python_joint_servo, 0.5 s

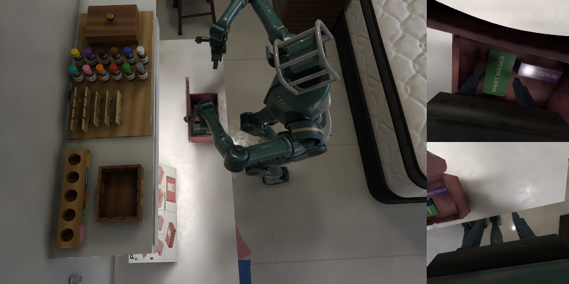R joints 126 60 -108 120 -70 92 -121, 378 -241 170, 5 0 -100, -1 -100 0, 61. L joints 108 20 -113 99 101 -70 74, 450 49 39, 6 0 -100, -2 -100 0, 67. Torso joints 260. Base. Camera 459 689 1514, -3 -35 -93, -100 6 1
right.servo_j([2.203, 1.040, -1.878, 2.099, -1.226, 1.600, -2.107])
right.gripper.move(0.061)
left.servo_j([1.885, 0.346, -1.980, 1.733, 1.763, -1.220, 1.283])
left.gripper.move(0.067)
torso.move(0.260)
base.move(0.000, 0.000, 0.000)

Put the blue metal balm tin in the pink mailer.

right.servo_j([2.309, 1.152, -1.828, 2.250, -1.073, 1.715, -2.044])
left.servo_j([2.037, 0.476, -1.874, 1.839, 1.897, -1.372, 1.255])
left.gripper.move(0.064)
